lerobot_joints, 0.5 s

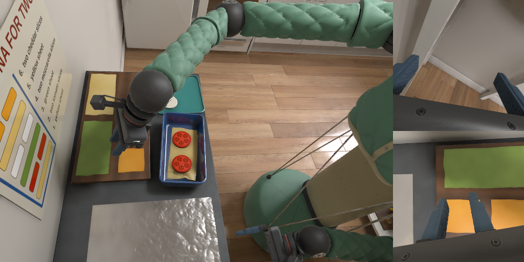R joints 73 26 -70 90 -126 84 48, 928 -26 986, 44 7 -90, 18 -98 1, 30. L joints -24 8 -5 132 -6 -44 -145, 560 242 735, 90 0 -44, 17 -93 33, 110. Torso joints 671. Camera 847 303 1559, -19 -52 -83, -98 13 15
{"right_j1.pos": 73.2, "right_j2.pos": 26.1, "right_j3.pos": -70.5, "right_j4.pos": 90.3, "right_j5.pos": -125.8, "right_j6.pos": 84.3, "right_j7.pos": 48.4, "right_grip.pos": 28, "left_j1.pos": -24.0, "left_j2.pos": 8.3, "left_j3.pos": -4.6, "left_j4.pos": 132.2, "left_j5.pos": -6.2, "left_j6.pos": -44.4, "left_j7.pos": -145.1, "left_grip.pos": 100, "t1.pos": 670.9}

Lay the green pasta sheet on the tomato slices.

{"right_j1.pos": 74.7, "right_j2.pos": 19.8, "right_j3.pos": -71.0, "right_j4.pos": 79.3, "right_j5.pos": -130.0, "right_j6.pos": 84.0, "right_j7.pos": 53.7, "right_grip.pos": 28, "left_j1.pos": -24.0, "left_j2.pos": 8.4, "left_j3.pos": -4.6, "left_j4.pos": 132.3, "left_j5.pos": -6.1, "left_j6.pos": -44.3, "left_j7.pos": -145.1, "left_grip.pos": 100, "t1.pos": 670.8}
